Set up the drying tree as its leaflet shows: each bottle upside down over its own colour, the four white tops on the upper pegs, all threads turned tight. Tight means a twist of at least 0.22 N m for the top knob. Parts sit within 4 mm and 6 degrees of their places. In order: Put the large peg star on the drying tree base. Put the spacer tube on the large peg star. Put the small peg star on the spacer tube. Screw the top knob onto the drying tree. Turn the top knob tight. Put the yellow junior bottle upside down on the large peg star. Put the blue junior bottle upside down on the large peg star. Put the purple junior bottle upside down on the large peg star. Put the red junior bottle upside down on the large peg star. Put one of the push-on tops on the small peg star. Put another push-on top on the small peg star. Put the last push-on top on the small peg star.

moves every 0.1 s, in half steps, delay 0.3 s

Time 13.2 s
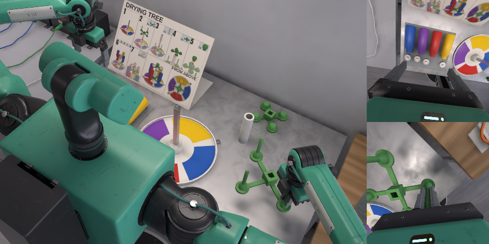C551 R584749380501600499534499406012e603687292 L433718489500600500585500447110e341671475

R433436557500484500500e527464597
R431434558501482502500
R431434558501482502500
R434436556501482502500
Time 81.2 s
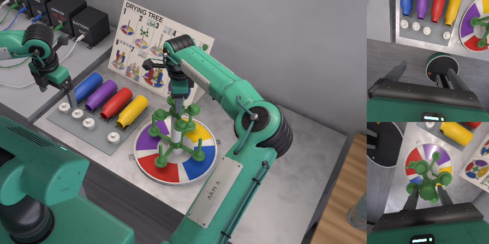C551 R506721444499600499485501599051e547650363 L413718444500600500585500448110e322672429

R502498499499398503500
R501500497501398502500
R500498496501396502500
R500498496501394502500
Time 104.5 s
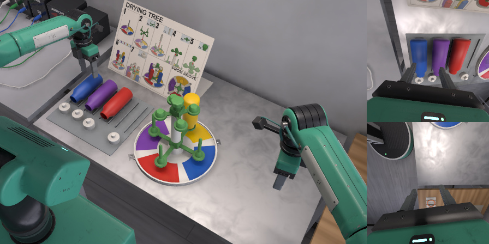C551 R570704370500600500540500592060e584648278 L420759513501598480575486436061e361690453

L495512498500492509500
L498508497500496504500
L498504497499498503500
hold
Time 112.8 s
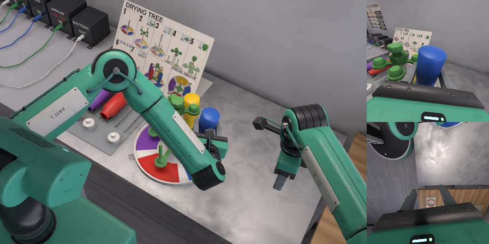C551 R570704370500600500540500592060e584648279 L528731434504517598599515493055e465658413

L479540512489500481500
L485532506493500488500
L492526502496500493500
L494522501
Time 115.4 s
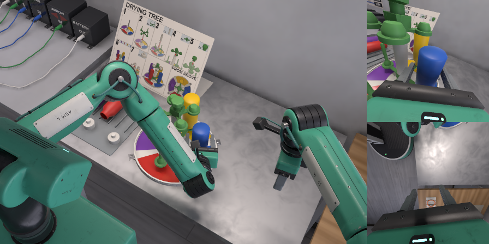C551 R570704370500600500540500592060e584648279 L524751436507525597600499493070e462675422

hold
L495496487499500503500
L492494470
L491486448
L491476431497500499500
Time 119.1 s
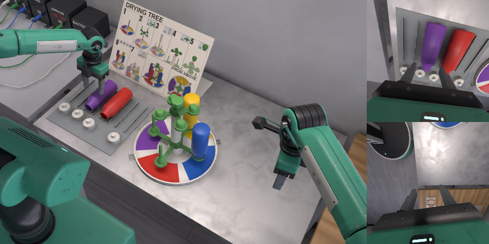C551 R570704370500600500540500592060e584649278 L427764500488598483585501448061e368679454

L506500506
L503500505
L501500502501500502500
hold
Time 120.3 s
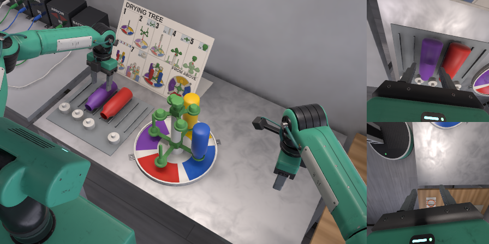C551 R570704370500600500540500592060e584649278 L431769505486597478584500446061e376683456

L499516498
L499504498
hold
L499498498500500500460
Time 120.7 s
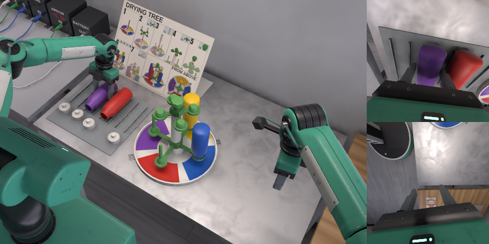C551 R570704370500600500540500592060e584649278 L432780505486596478584500446061e379689456

L499498498500500500460
L499498498500500500460
L499498498500500500490
L499498498500500500490
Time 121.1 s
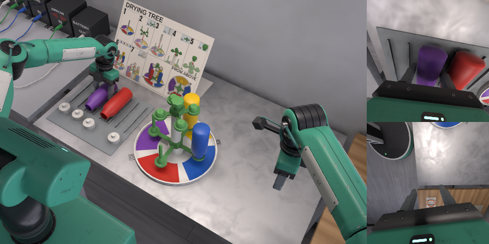C551 R570704370500600500540500592060e584649278 L432781505486596477584500446055e379690456

L499498498500500500490
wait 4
L499482498
L499464498
L499442498502500499500e492468498
L502430495501502497500e489462497
L513428486502510487500e474462494
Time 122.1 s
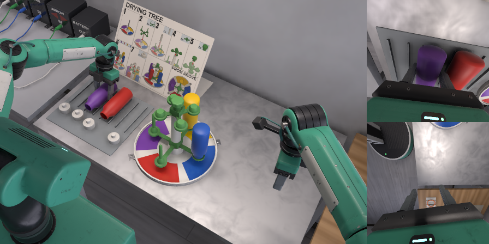C551 R570704370500600500540500592060e584649278 L432779505486596477584500446055e378688456

L524438477504516479500
L529448474505520472500
L532454471506522469500
L533456470507522468500
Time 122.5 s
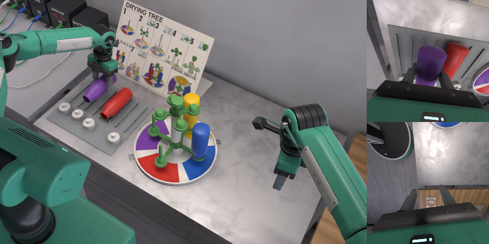C551 R570704370500600500540500592060e584649278 L434765503491598480581495442055e372679455

L533456470507522468500
L535458469505522468500
L535458469505522468500
L533458470507522468500
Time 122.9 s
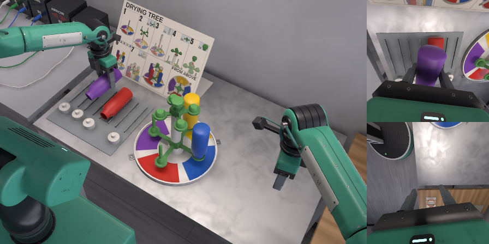C551 R570704370500600500540500592060e584649278 L440757498507598484570484431055e363678453

L532458468507522468500
L534458467507524468500
L534458467506524469500
L532456468506522469500
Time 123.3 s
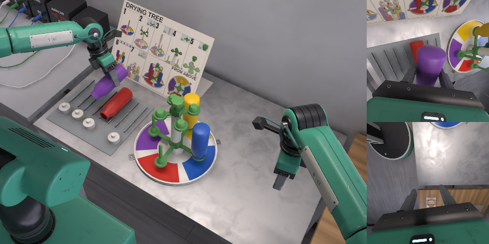C551 R570704370500600500540500592060e584649278 L448748492528595486553473420055e355678450

L532456468506522469500
L531456466507522468500e485508494
L533458465506522467500
L531460466506522467500
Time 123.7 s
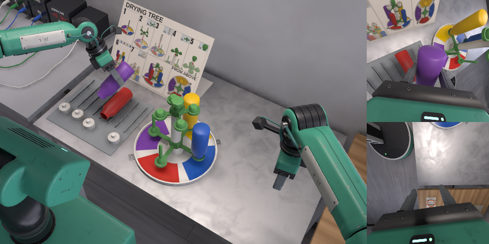C551 R570704370500600500540500592060e584649278 L455740485546587484531467411055e349680448

L531462466506522469500
L532464468506522469500
L536466466507524468500
L535470464507524468500
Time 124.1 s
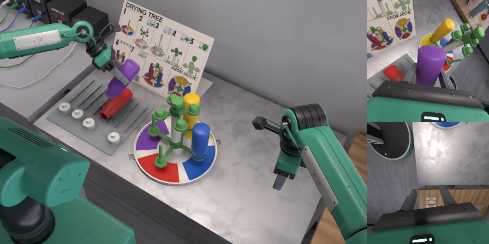C551 R570704370500600500540500592060e584649278 L464730477564573478504467406055e345684447

L533474465506522469500
L533478465506522469500
L534482467507522468500
L534488467506522467500
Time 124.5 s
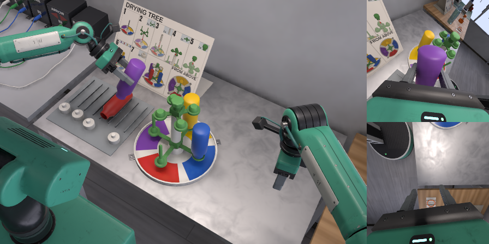C551 R570704370500600500540500592060e584649278 L471724470575558469481474405055e346689447

L534494467506522467500e528536509
L532500468506522469500
L531502469506520474500
L525506475504516479500
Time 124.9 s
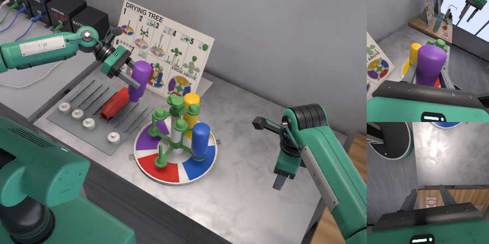C551 R570704370500600500540500592060e584649278 L479721463581542458460485409055e350696449

L516504484503510485500
L508502491501506490500
L505502493502504495500
L503500494
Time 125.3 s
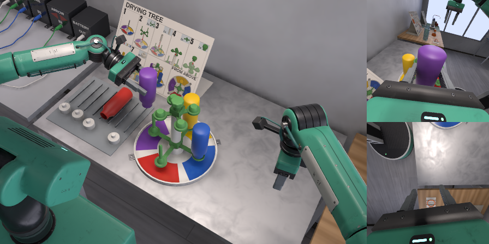C551 R570704370500600500540500592060e584649278 L485722458581529448447497415055e355703450

hold
hold
hold
hold
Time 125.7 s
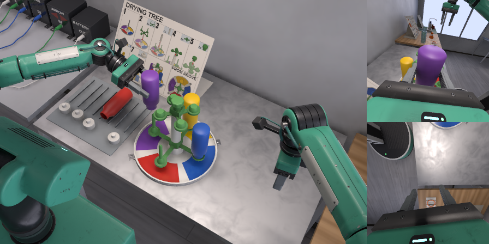C551 R570704370500600500540500592060e584649278 L487722457580526447445500417055e356705450

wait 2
L501508490
L504520482501502497500
L503534480
L502546487
L499562494
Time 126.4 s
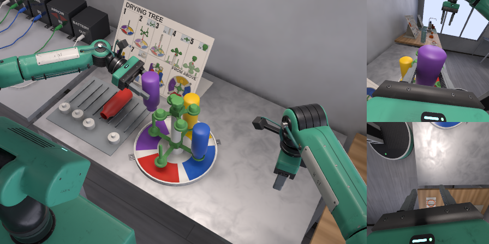C551 R570704370500600500540500592060e584649278 L487724456580526447445500417055e356705450

L499572498
L499570498e510526497
L499564498
L499552498
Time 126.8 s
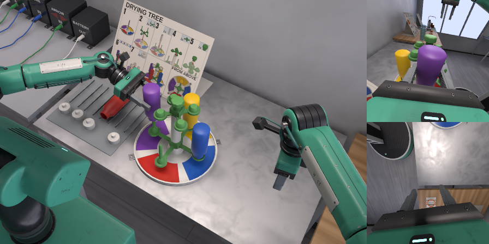C551 R570704370500600500540500592060e584649278 L487737453580525446444500417055e357712449

L497544499
L497530499
L499520498
L499510498
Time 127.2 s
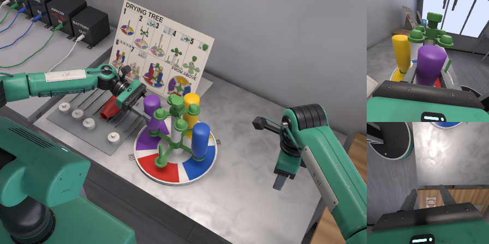C551 R570704370500600500540500592060e584649278 L487748453580525446444500417055e358716448

hold
hold
hold
L499498498
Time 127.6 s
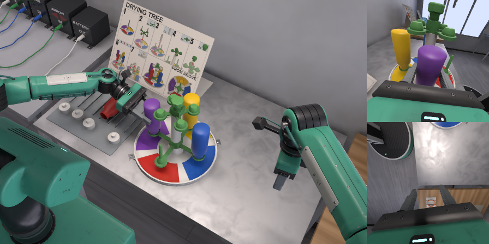C551 R570704370500600500540500592060e584649278 L487752453580525446444500417055e359719447

hold
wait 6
L499498498500500500515
hold
hold
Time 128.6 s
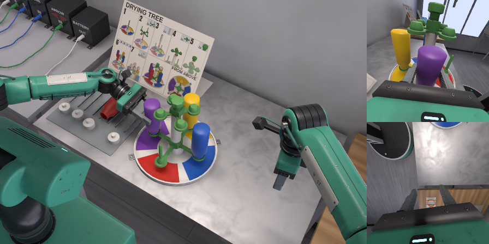C551 R570704370500600500540500592060e584649278 L487752453580525446444500417055e359718447

hold
hold
hold
hold
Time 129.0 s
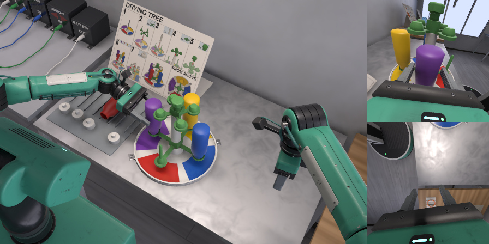C551 R570704370500600500540500592060e584649278 L487752453580525446444500417070e359718447

L488498507
L474496515
L457490526
L449484531501498502500
